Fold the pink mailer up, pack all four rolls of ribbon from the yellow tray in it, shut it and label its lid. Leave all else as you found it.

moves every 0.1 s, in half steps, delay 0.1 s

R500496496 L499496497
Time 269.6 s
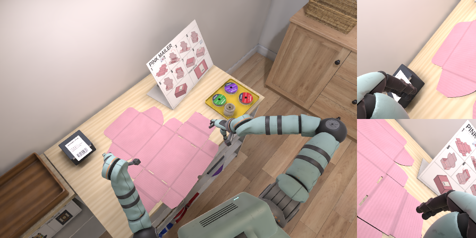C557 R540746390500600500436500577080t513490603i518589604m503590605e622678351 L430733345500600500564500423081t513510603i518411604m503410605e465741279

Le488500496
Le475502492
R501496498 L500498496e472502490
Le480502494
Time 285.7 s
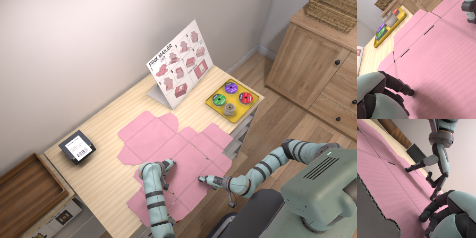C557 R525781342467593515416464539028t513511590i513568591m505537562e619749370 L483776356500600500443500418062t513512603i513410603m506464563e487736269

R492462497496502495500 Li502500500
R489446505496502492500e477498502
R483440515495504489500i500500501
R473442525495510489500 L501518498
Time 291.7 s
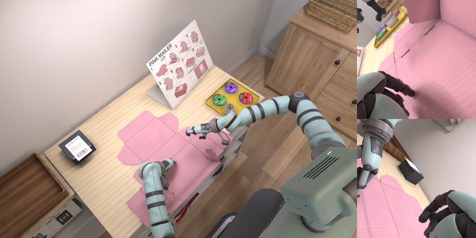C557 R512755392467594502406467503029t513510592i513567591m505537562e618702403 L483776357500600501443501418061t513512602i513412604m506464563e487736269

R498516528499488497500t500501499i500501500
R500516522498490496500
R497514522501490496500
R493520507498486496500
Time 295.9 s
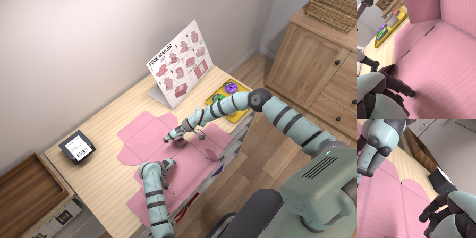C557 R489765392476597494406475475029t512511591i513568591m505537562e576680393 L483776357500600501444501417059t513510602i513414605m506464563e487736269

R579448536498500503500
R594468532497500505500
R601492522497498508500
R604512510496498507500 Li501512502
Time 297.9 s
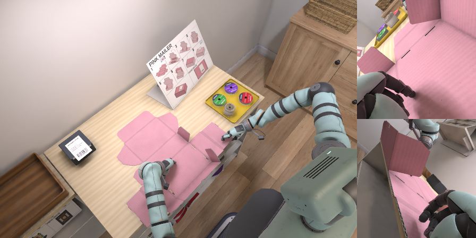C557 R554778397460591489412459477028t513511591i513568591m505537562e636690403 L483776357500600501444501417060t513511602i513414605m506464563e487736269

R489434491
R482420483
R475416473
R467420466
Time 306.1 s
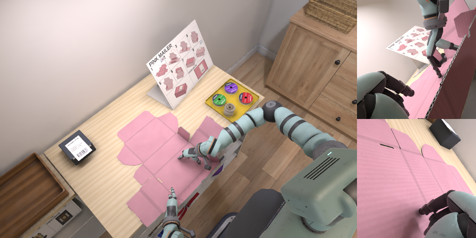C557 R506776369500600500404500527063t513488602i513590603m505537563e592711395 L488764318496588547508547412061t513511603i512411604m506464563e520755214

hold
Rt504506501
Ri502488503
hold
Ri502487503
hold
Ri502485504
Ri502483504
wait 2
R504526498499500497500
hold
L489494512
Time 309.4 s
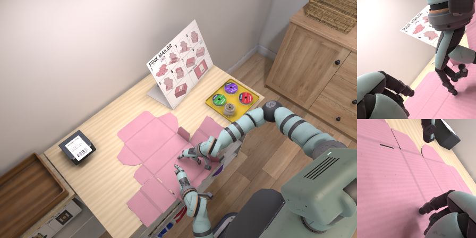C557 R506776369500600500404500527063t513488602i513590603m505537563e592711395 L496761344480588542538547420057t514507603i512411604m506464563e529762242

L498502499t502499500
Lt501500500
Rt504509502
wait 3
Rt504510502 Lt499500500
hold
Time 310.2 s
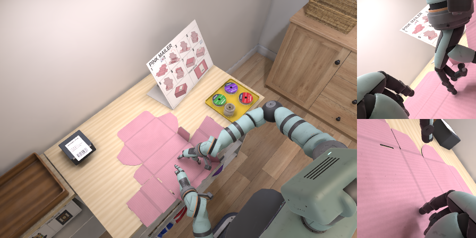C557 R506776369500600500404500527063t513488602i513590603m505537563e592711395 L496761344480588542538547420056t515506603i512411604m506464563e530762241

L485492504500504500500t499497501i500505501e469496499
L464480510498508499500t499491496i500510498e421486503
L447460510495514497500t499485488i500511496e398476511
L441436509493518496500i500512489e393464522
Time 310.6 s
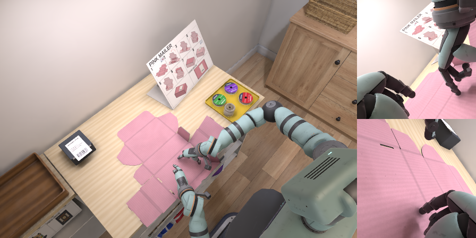C557 R506776369500600500404500527063t513488602i513590603m505537563e592711395 L491758345482589542535546418046t513500602i512419604m506464563e516759242

L440440508491524496500i500511488e392454517
Rt504510503 L436466503489530498500t501497500i501506499m500500499e396446500
L428498500489534498500t500502500i500499499e409444489
L422528501489534498500t500499499i500500499
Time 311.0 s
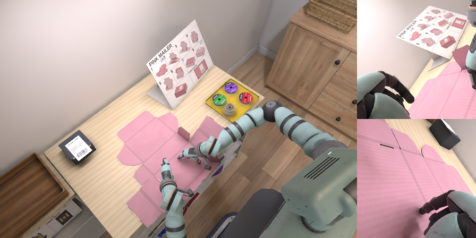C557 R506776369500600500404500527063t513488602i513590603m505537563e592711395 L478749346491592538518539410030t512490593i513431596m506464562e493748244

L418546503490534501500t501494498i501508495m500500499
R506526499 L416552504490534501500t501485498i502517494m500500497e453458517
Rt504510502 L416552504489534498500t500500499i500500498m500500501e469468539
L420552504489534498500t500503499i499495500e474468557
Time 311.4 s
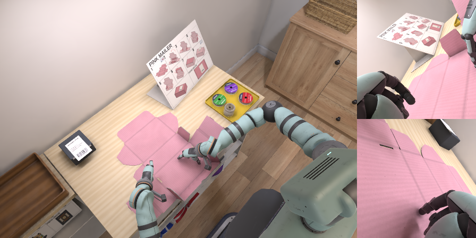C557 R506776369500600500404500527063t513488602i513589603m505537563e592711395 L460759346501595531493531405018t513482592i514441591m506463560e482738248

L434558509493528500500t500508499i499491501
Rt504509502 L451572515494516501500
Rt504508501 L472568513496508502500
Ri501484504 L493544507
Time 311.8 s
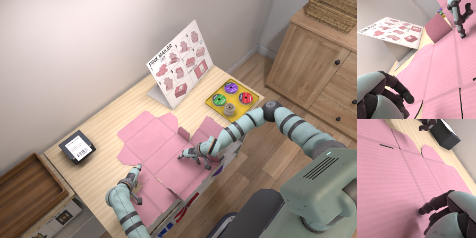C557 R506776369500600500404500526063t513488602i513590603m505537563e592711395 L447773348508596526476527407028t513489591i513433592m506464563e481733261

Rt503507501 L502520504
L507506507
L508502510
L509500511
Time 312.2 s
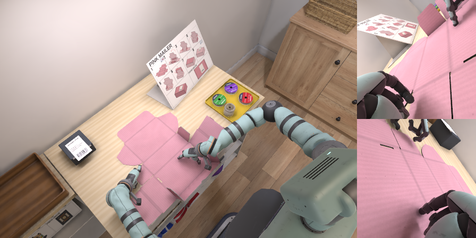C557 R506776369500600500404500526063t513488602i513590603m505537563e592711395 L447777350507597525475526407029t513489590i513432592m506464563e482734263

L508496510
L504488508t501499500
Rt504508502 L506472509
L513452513t502497499
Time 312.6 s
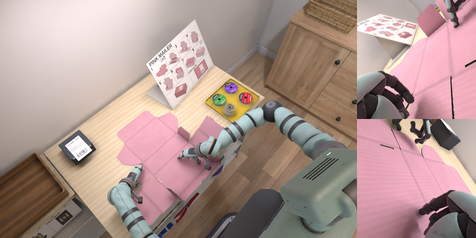C557 R506776369500600500404500526063t513488602i512589603m505537563e592711395 L448775351506597525475526407031t512491591i513432592m506464563e481733262

L522442524
L530444534t503496499
Ri503485504 L540458544t503496499
L548474551
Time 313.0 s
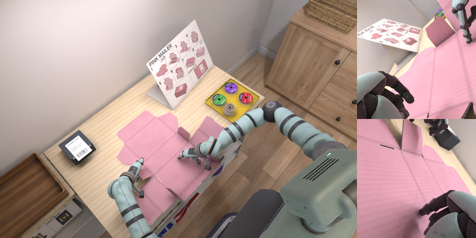C557 R506776369500600501404500526063t512488602i512589603m505537563e592711395 L453763355506597525475525406029t512490591i513432592m506464563e480731263

L551494553t502498499
L549512552
L546530550
L540544544t500504501
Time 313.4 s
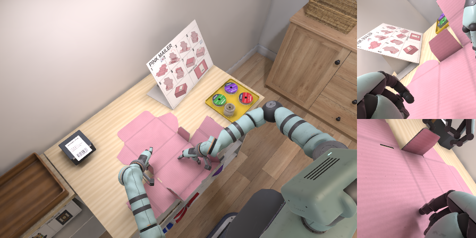C557 R506776369500600500404500527062t513488602i513590604m505537563e592711395 L464762366506597524475525406025t514485589i513432592m506464563e483732270

L533540534t500503501
L523538523
L513528513t499502501
Rt503507501 L504512505t499502500
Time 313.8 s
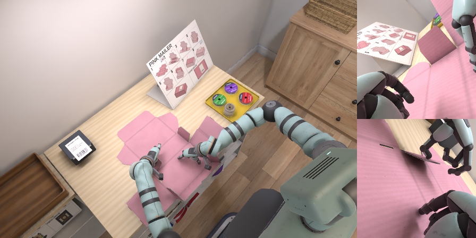C557 R506776369500600500404500527062t514488602i513589604m505537563e592711395 L470770373507597525475526407028t514489590i513432592m506464563e488734275

hold
hold
hold
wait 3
Ri501484503 L489476491t499500500
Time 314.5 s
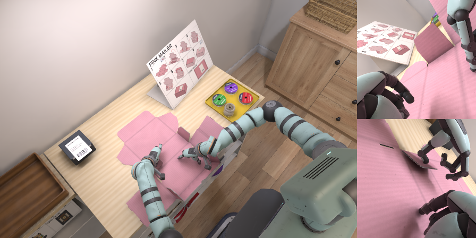C557 R506776369500600500404500527062t514488602i513590604m505537563e592711395 L470771373506597525476526407029t513490591i513432592m506464563e488734275

L478450478
L467438459501500498500
L461436440504500498500t500499500
Ri501484504 L461450421506500499500
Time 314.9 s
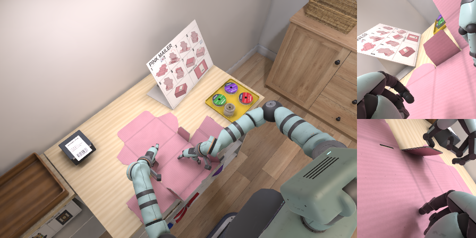C557 R506776369500600500404500526063t513488602i513590603m505537563e592711395 L465760366507596526476527407029t512490591i513432592m506464563e482732266

Rt503508502 L469470407507500497500
L480494397507502497500
L491512395505502496500
L495522396505500496500
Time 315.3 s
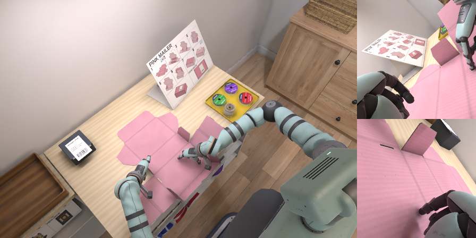C557 R506776369500600500404500526063t513488602i513590603m505537563e592711395 L460756345507595531476532408029t513489591i513432592m506464563e480736245

L498526395507500497500e532526406
L500528396507502497500
Rt503509502 L500526396507502497500
L500526396507500497500
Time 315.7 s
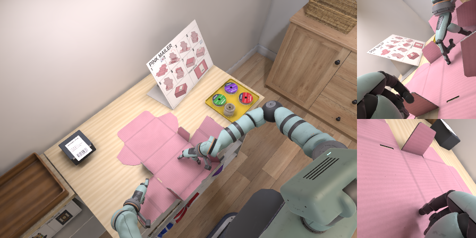C557 R506776369500600500404500526063t513488602i513589603m505537563e592711395 L459761322509593536477537410029t513489591i513432592m506464563e488740224

L500530396507500497500
L501544409505502496500
L501558426504502498500
L502564461
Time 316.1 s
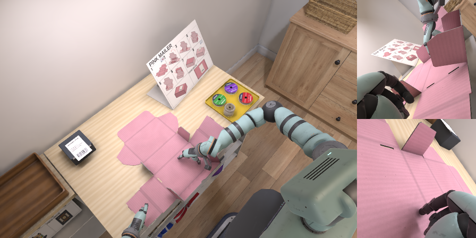C557 R506776369500600500404500526062t513488602i512590603m505537563e592711395 L460769301510591541477542412029t513489591i513432592m506464563e498742210

Ri502484504 L504560493
Rt504508502 L509538516498500499500
L512510525
L512492529
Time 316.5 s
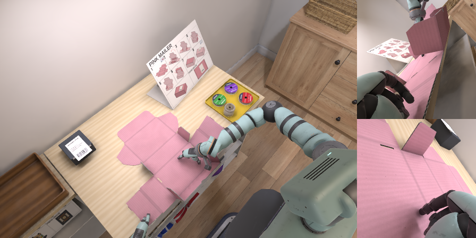C557 R506776369500600500404500526062t513488602i512589603m505537563e592711395 L461779299511590541477543412029t513489591i513432592m506464563e500745213

L513484531
Ri503485504 L511470519
L506452509e493492493
L508434510
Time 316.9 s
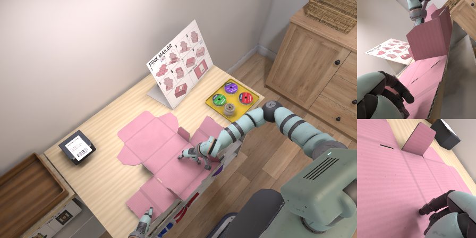C557 R506776369500600500404500526062t513488602i513589604m505537563e592711395 L464774304510591541477542412029t512489591i513432592m506464563e499745213

L514422519
L523418527t501500500
L530420534
L538428540
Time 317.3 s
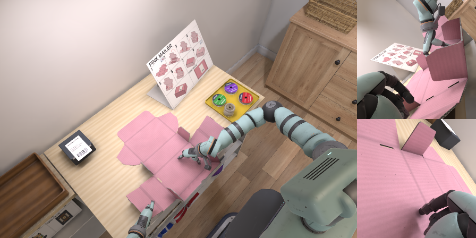C557 R506776369500600500404500527062t513488602i513589604m505537563e592711395 L468757308510591541477542412029t513489591i513432592m506464563e493739212

Rt504507501 L544434546
L548442551e478496533
L551452556
L555462561t500500499
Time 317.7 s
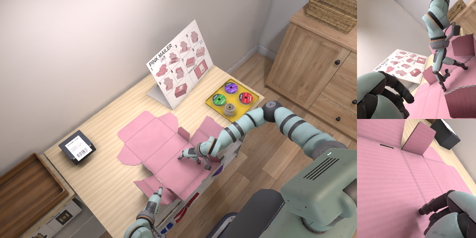C557 R506776369500600500404500527062t513488602i513590604m505537563e592711395 L478744319510591541477542412029t513489591i513432592m506464563e487737218

L559470563
L562482566e497518563
L560494565e507524565
L551502553e511522556
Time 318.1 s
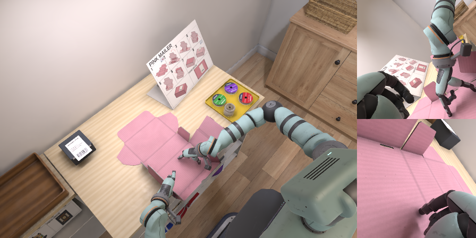C557 R506776369500600500404500527062t513488602i513590604m505537563e592711395 L492739332510591541477542412029t513489590i513432592m506464563e486740232

L540506541
L520504523
L504502508
hold
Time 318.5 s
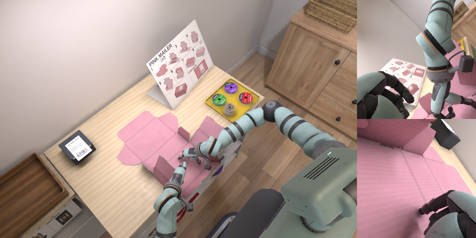C557 R506776369500600500404500527062t514488602i513590604m505537563e592711395 L499740340510591541477542412028t513489590i513432592m506464563e487743237

Rt503508502
hold
Ri501484504
hold
L498490499
L499472494
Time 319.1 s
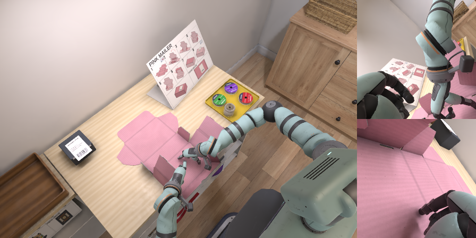C557 R506776369500600500404500527062t513488602i513589604m505537563e592711395 L499739339510591541477542412028t513489590i513432592m506464563e487742237

Ri502485503 L493454493t500501500
L484440494497504501500
L464448507491508503500
L431478531480514508500e449438548
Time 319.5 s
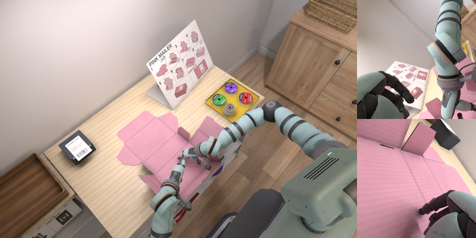C557 R506776369500600500404500527063t513488602i513590603m505537563e592711395 L495728338510592538474539412029t513489591i513432592m506464563e478733240

L409500545474520509500e455436566
L403508551472522510500e462434575
R506516499e498500499 L407516549473522511500e475438580
R506494502 L412532545474520509500e490450583
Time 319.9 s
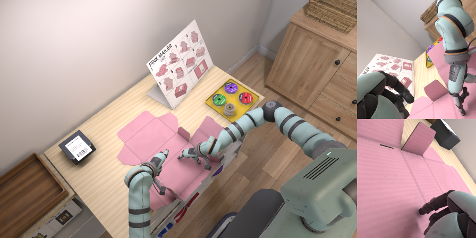C557 R506776369500600500404500527062t514489602i513590603m505537563e592710395 L474730348508598516457518412029t513489591i513432592m506464563e470719256

R503474499499492497500 L428554536477518509500
R498466492498480499500t499501501 L450578524481516507500
R496468485500470500500t498496500i499506499 L471584512485512504500
R493480481500468500500t497495500i498512498 L484574506489508505500
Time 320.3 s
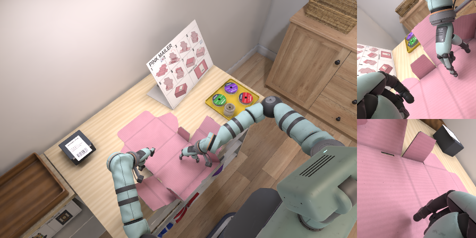C557 R505771368501600500401501513050t515494604i515576607m505537563e592704397 L461746354506600500445504416029t513489591i513432592m506464563e472715270

R492490483500468500500t498496499i499513497 L491552503492506504500
R491496484500468500500i499507498 L497526501
R492500483498468499500
R492498483500468500500
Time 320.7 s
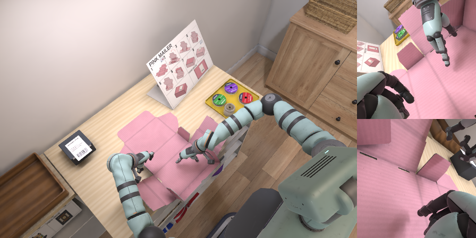C557 R503770365501600500401501488059t513490603i513586605m505537563e589701397 L459753355505600497443500418029t513489591i513432592m506464563e474716274

R492498483500468500500i500503499
R492498483500468500500
R493498486500470500500
R494498487500474500500
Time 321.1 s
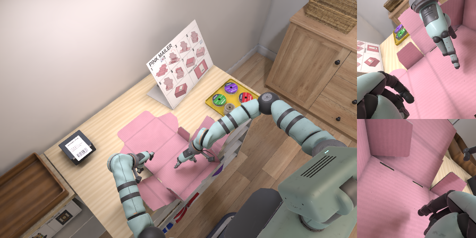C557 R501770362501600501406501465060t513490603i513588604m505537563e585698396 L459753355505600497443500418029t513489591i513432592m506464563e474716273

R498498492500482500500
R501498496
hold
hold
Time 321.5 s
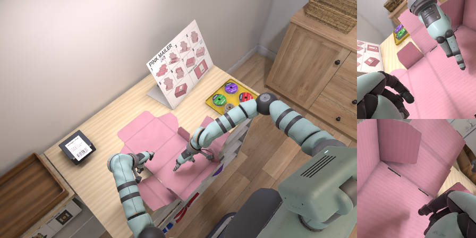C557 R500770361501600501409501458060t513490603i513588604m505537563e584698395 L459753355505600497443500418029t513489591i513432592m506464563e474716273

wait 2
R504498498
R507496497 L504494498
hold
L504496498
hold
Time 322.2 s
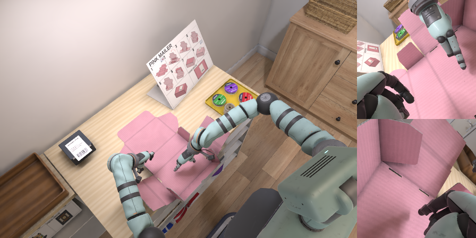C557 R501770360501600501409501458060t513490603i513588604m505537563e584698396 L460753354505600497443500418029t513489591i513432592m506464563e474716273

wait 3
Lt500500502i500498503m499500502
Lt502505508i500492509m499498514
Lt501512512i502485512m498482533
Lt499518511i504483509m498462539
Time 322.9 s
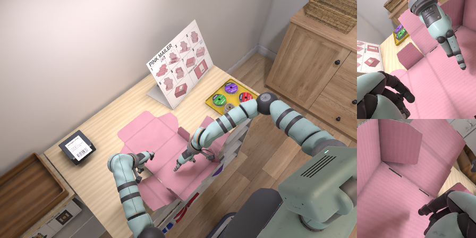C557 R501770360501600501409501458060t513490603i513588604m505537563e584698396 L460753354505600497443500418039t514494598i513424600m505462577e474716273

Lt500516506i505487504m499454529
Lm500462511
Lt500504499
Lm500490499
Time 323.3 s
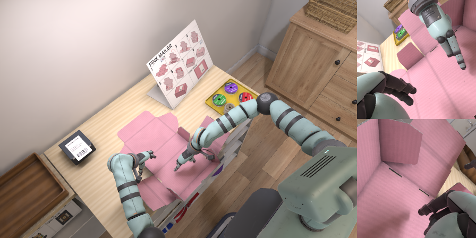C557 R501770360501600501409501458060t513490603i513588604m505537563e584698396 L460753354505600497443500418081t514509604i518411604m503415606e474716273

hold
Lt499501500
hold
Ri501501500m500500509
Ri503501500m499508527
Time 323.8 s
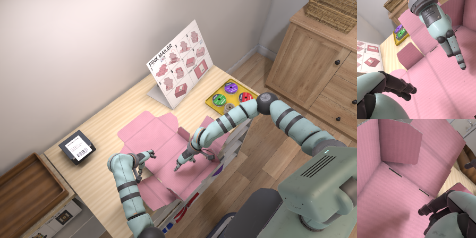C557 R501770360501600501409501458060t513490603i513588604m505537563e584698396 L460753354505600497443500418081t513511603i518411604m503411605e474716273

Ri504501500m498532540
Ri504500500m499551533
Rm499546517
Rm500524503
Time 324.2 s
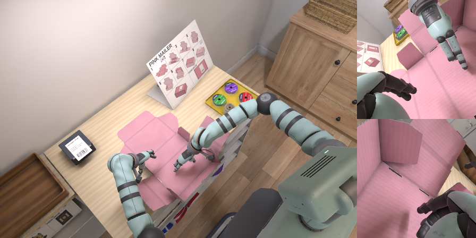C557 R501770360501600501409501458078t513490603i517589604m503572605e584698396 L460753354505600497443500418081t513511603i518411604m503411605e474716273

Rm500510499
hold
hold
hold
